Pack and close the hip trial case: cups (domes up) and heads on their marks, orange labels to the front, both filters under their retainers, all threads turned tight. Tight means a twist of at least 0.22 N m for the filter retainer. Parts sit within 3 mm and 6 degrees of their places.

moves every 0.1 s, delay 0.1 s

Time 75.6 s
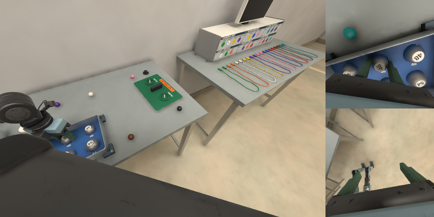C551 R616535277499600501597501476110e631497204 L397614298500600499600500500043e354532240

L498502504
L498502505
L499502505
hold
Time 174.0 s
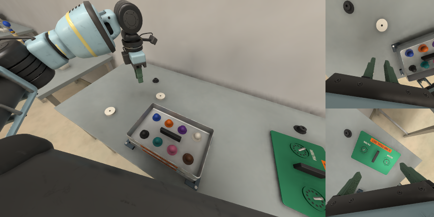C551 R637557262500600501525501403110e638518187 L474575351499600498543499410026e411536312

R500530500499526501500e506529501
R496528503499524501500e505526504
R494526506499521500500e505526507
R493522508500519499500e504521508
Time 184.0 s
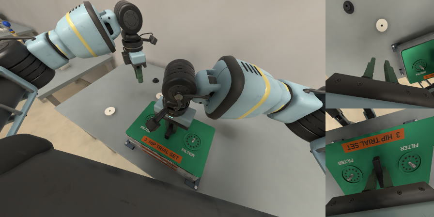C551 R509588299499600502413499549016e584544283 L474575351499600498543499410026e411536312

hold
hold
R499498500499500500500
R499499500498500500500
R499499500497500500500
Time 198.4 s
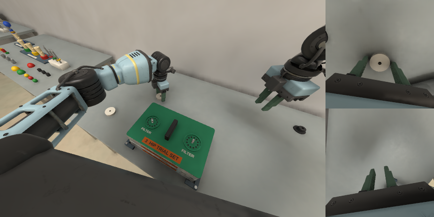C551 R592575316501600500510500401026e628536250 L497616366499600499543499410065e440554315

L500500500500500500485
hold
hold
hold
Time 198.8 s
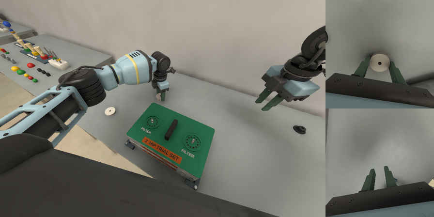C551 R592575316501600500510500401026e628536250 L497616366499600499543499410053e440554315

hold
L500500500500500500496
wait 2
L500493500
L500483500
L500468500e496481503
L500456500
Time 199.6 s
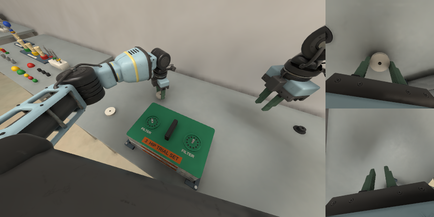C551 R592574316501600500510500401026e628536250 L497611366499600499543499410053e439553316

L500446499
L502443495
L506448484
L511455472e494478499
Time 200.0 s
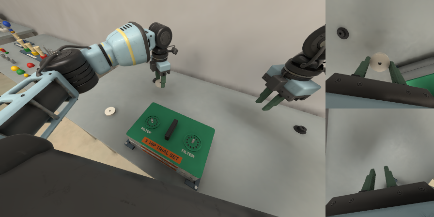C551 R592574316501600500510500401026e628536250 L498588364499600499543499410053e438541317

L515471460e492486499
L519486451e495495500
L521497447e498501500
L521499446e502502500
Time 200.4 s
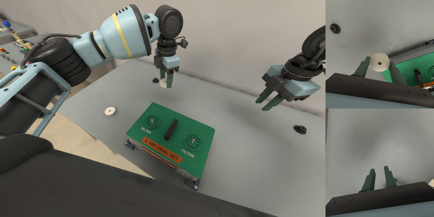C551 R592574316501600500510500401026e628536250 L505577346499600500543500410053e435535316

L522501444e506502500
L522502444
L522501445
L522500446e518492498
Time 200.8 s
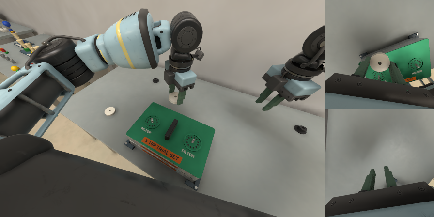C551 R592574316501600500510500401026e628536250 L514576322499600499543500410053e438536316

L521501446e521485497
L521501447e523490497
L519505449e527498496
L517505456e526499495
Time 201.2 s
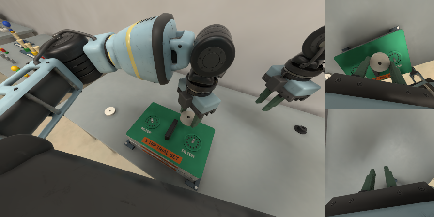C551 R592574316501600500510499401026e628536250 L523577298499600499543500410053e447531315

L511510472500500499500
L505515488
L501510498
L500503500
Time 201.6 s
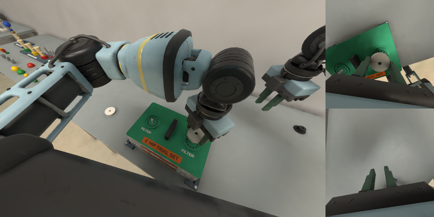C551 R592574316501600500510500401026e628536250 L527582288499600499543499410053e455533314

hold
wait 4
L500500501
hold
hold
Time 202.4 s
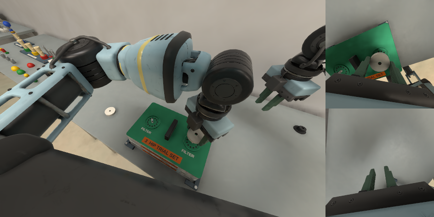C551 R592574316501600500510500401026e628536250 L527582288500600499543499410053e455534314

hold
L500505498
L500510496
L499514497
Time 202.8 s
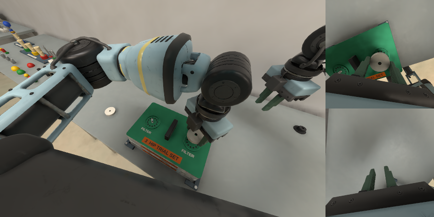C551 R592574316501600500510500401026e628536250 L527583288500600499543499410053e455534314

L499515499
L500515500
L500513500
L500512500
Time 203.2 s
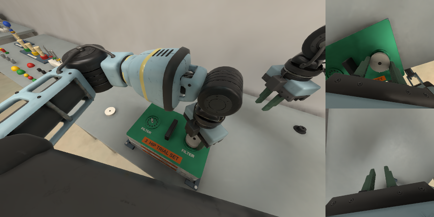C551 R592574316501600500510500401026e628536250 L527589287500600499543499410053e455538315

L500510500
hold
L500501500
hold
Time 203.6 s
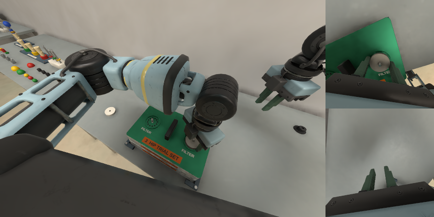C551 R592574316501600500510500401026e628536250 L527593287500600499543499410053e455540315

L500501500
L500501500500500500510
L500501500500500500508
hold
hold
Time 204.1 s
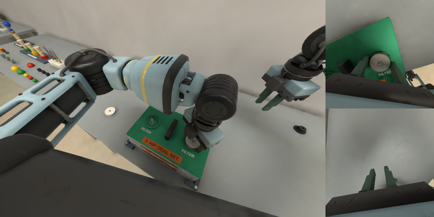C551 R592574316501600500510500401026e628536250 L527593287500600499543499410061e455540315

L500500500
L500493500
L497485501
L487474507
L474469513
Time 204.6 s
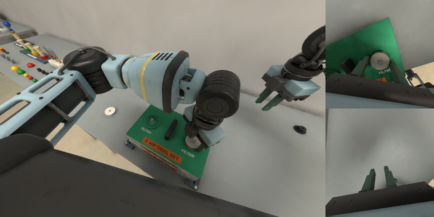C551 R592574316501600500510500401026e628536250 L527589287500600499543499410061e454539315

L461478520e458488505
L452491525e448495503
L447498527e442501500
L447499527500500501503
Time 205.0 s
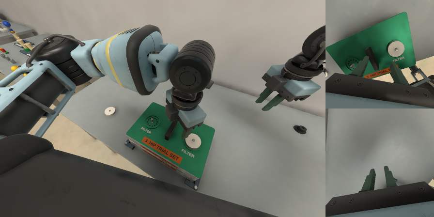C551 R592574316501600500510500401026e628536250 L511581295500600499543499410061e437534316

L447500527
L448499527
L447501527
L446500527e447501479
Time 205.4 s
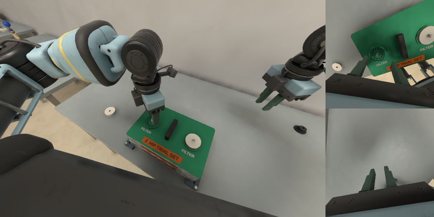C551 R592574316501600500510500401026e628536250 L488580307500600499543499410064e412536313

L448500527
L448500528
L447500528
L448500527500500500500
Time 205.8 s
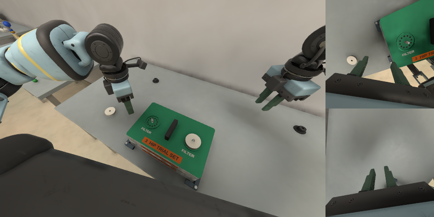C551 R592574316501600500510500401026e628536250 L464580319500600499543499410064e390538303

L447501527
L448504526
L453517524e478503478
L460531521
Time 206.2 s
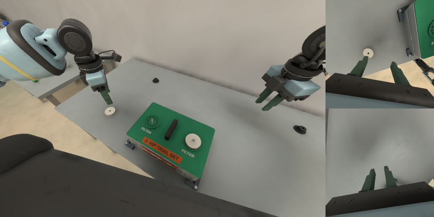C551 R592574316501600500510500401026e628536250 L441581331500600499543499410064e377540291

L474541514
L488546507
L497536503
L499523501
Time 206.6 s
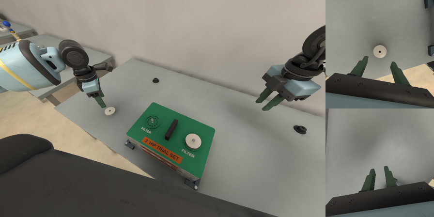C551 R592574316501600500510500401026e628536250 L429597337500600499543499410064e372544286

L500510500
L501503499
hold
hold
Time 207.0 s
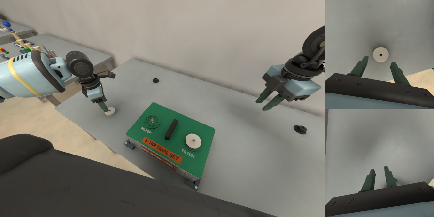C551 R592574316501600500510500401026e628536250 L429603337500600499543499410064e372545286

L501505500
L502512500
L503521501
L503526501
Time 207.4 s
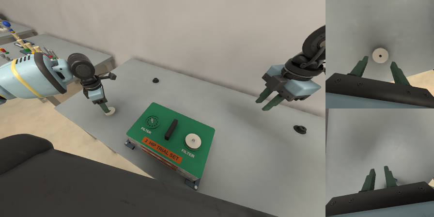C551 R592574316501600500510500401026e628536250 L429606337500600499543499410064e372546286

L502522500
L501513500
L500506500
hold
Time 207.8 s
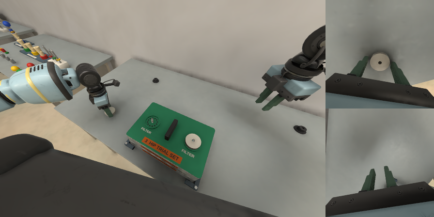C551 R592574316501600500510500401026e628536250 L430615337500600499543499410064e373549287

hold
L500500500500500500486
hold
hold
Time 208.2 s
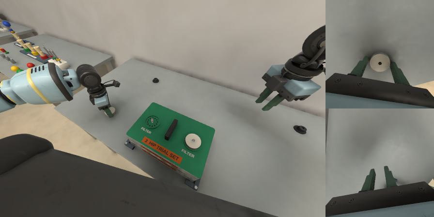C551 R592574316501600500510500401026e628536250 L430615337500600499543499410056e373549287

hold
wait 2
L500491500e500493501
L500480500
L500464500
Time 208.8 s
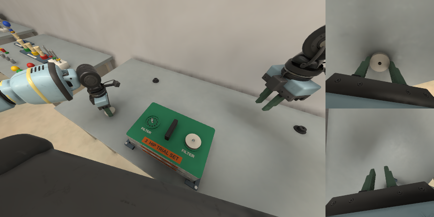C551 R592574316501600500510500401026e628536250 L430614337500600499543499410052e373548287

L501451499
L503442498
L507441496
L521449489
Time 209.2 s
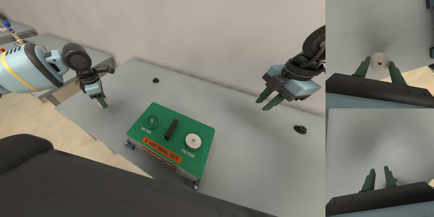C551 R592574316501600500510500401026e628536250 L431594337500600499543500410052e373543287

L536460482e516486517
L548476477e524487523
L554491474e528492525
L556499473e532495526
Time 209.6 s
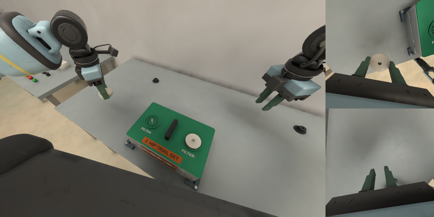C551 R592574316501600500510500401026e628536250 L445576330500600499543500410052e379537294

L556500472
L556501472
L556501473
L554502474
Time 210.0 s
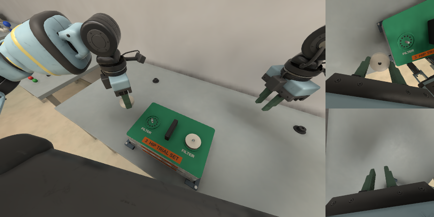C551 R592574316501600500510500401026e628536250 L469576318499600499543500410052e395535305

L547505477e545498517
L530511485e528499509
L513514493e513505504
L503510498e503506501
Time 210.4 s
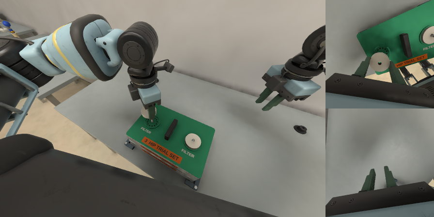C551 R592574316501600500510499401026e628536250 L489579308499600499543500410052e413535313

L500505500e500503500
hold
hold
L500505500
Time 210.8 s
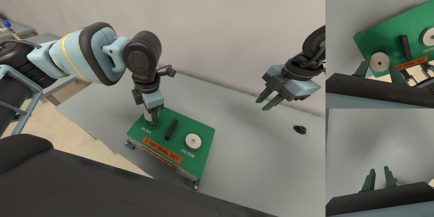C551 R592574316501600500510500401026e628536250 L490581308499600499543499410052e414536313

L500511500
L500515500
L500516500
L500515500
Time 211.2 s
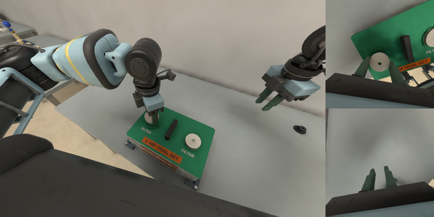C551 R592574316501600500510500401026e628536250 L490585308500600499543499410052e414538313

L500513500
L500512500500499500500
L500510500
L500505501
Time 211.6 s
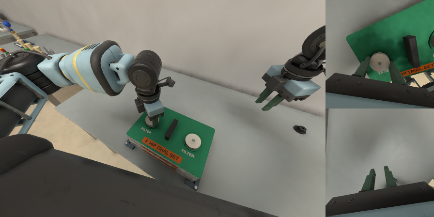C551 R592574316501600500510500401026e628536250 L490591308500600499544499410052e413542313

hold
hold
L500500500500500500509
hold
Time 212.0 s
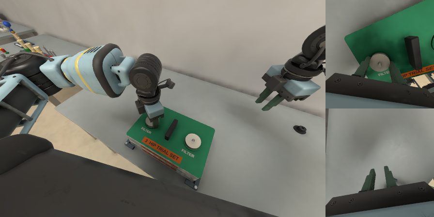C551 R592574316501600500510500401026e628536250 L490593308500600499544499410052e413542313

hold
hold
R502500500500503500500 L500497500
R505501500500509500500 L500492500
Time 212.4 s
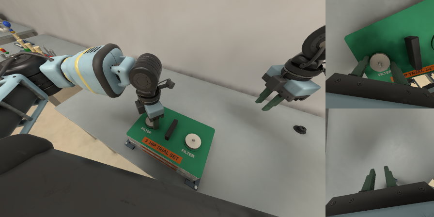C551 R592574316501600500510500400026e628536250 L490593308500600499544499410061e413542313

R509502499500517501500 L499482503
R514503499500525501500 L497470507
R517503499500531500503 L494464516
R517504499500533500500 L489467527
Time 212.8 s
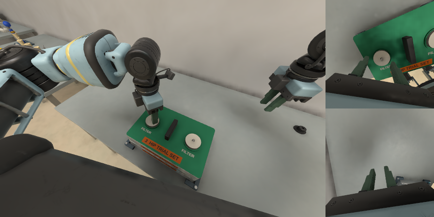C551 R597575316500600499480499402026e629537249 L489583310500600499544499410061e413539313

R517504499500533500500e505498492 L486474535e491486496
R517503499500533500500 L486484537e493491497
R518503499500533500500 L488492532e495496498
R518504499500533500500 L492497521
